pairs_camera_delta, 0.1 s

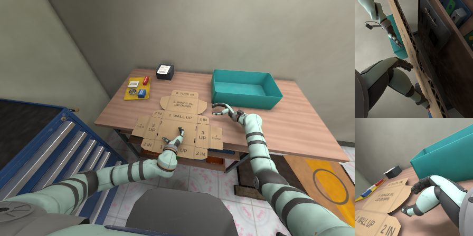R 217 -50 702, -93 6 36, 19 -76 62, 45, tips 13 11 104, 18 68 106, 3 68 105. L -27 88 638, -40 -35 85, -86 47 -21, 81, tips 8 11 103, 16 -89 104, 3 -90 105. Base. Head 6 46. Camera 1368, -1 -61 -79

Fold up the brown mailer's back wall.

R: position x=-1 y=+0 z=+1 grip=+1 thumb thumb_x=+0 thumb_y=+1 thumb_z=+0 index index_x=+0 index_y=-1 index_z=+0 middle middle_x=+0 middle_y=+0 middle_z=+0 | L: position x=-1 y=+2 z=+2 rotation rx=+8.0 ry=+1.5 rz=-1.3 thumb thumb_x=+5 thumb_y=+0 thumb_z=+0 index index_x=+2 index_y=+0 index_z=+0 middle middle_x=+0 middle_y=+1 middle_z=+1 | base forward=+0 left=+0 turn_left=+0.0
